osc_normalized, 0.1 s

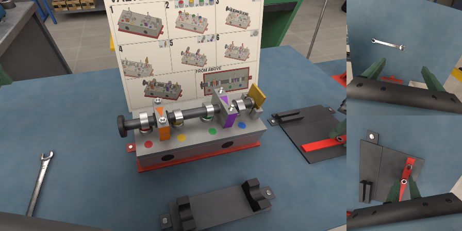R 481 -375 876, 0 0 -100, -63 -78 0, 23. L 362 336 1038, -1 1 -100, 94 35 -1, 96. Base. Head 8 51. Camera 212 10 1232, 62 8 -78, 13 -99 0

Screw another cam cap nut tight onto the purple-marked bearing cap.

[0.000, 0.000, 0.004, 0.000, 0.000, 0.000, 1.00, 0.000, 0.000, 0.000, 0.000, 0.000, 0.000, -0.74, 0.000, 0.000, 0.000, 0.000, 0.000]
